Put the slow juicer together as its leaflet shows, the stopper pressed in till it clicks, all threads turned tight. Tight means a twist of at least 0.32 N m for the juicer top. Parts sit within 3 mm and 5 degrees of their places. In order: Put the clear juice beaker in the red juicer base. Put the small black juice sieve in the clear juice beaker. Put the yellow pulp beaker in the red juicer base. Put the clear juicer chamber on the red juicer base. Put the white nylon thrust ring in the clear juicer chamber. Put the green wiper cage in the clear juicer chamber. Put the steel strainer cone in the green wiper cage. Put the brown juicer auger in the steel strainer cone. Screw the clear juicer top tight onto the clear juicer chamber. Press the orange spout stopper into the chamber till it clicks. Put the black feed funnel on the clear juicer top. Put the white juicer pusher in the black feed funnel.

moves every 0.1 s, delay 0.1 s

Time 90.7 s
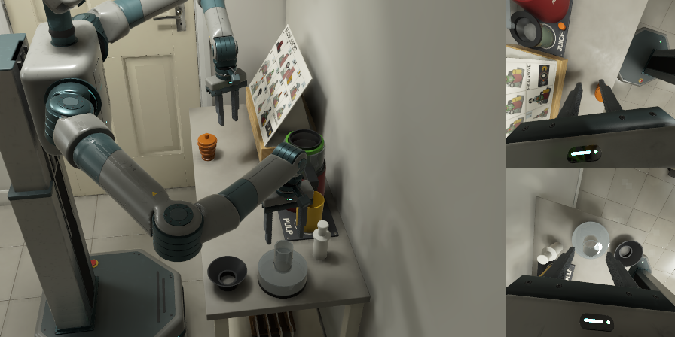C539 R520770507500600500404500473078e459701447 L473764638501600499415501448042e448672716

L446527537501502501500
L457527530
L470526520501501501500
L482521512
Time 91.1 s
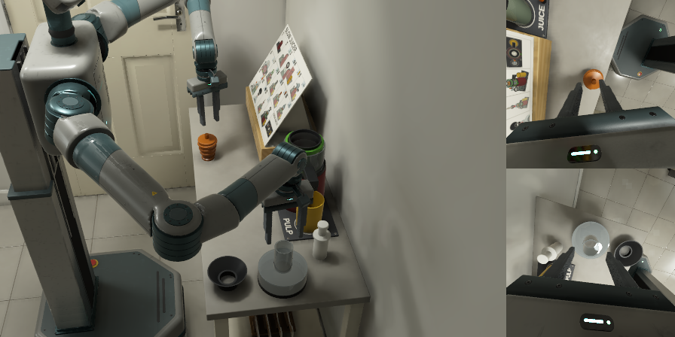C539 R520770507500600500404500473078e459701447 L459773648501600500414501449042e438678726

L491515505
L496510502
L498505501
hold
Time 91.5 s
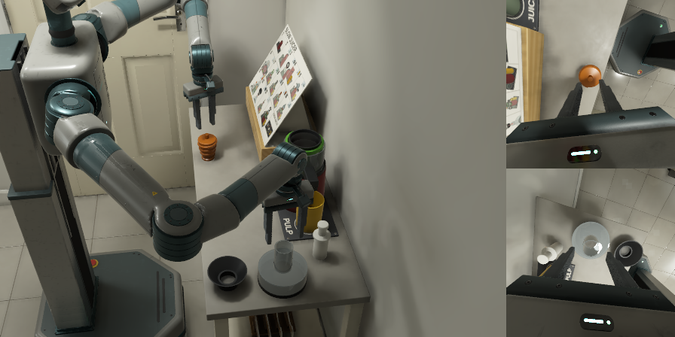C539 R520770507500600500404500473078e459701447 L457777650500600500414500449042e437681727

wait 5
L500500499
hold
hold
hold
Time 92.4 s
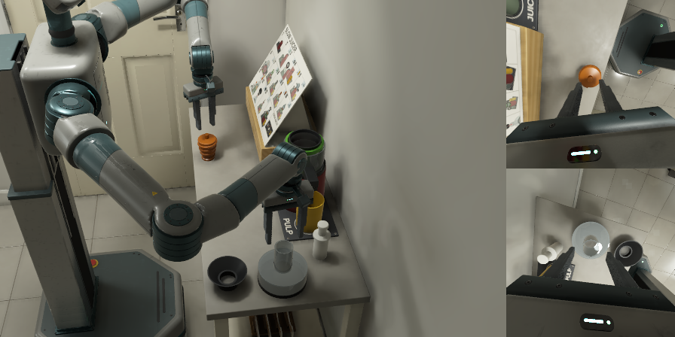C539 R520770507500600500404500473078e459701447 L457778650500600500414500449042e438681727

hold
L499502500
L499506499
L499514498e505509497
L500521498e507513495
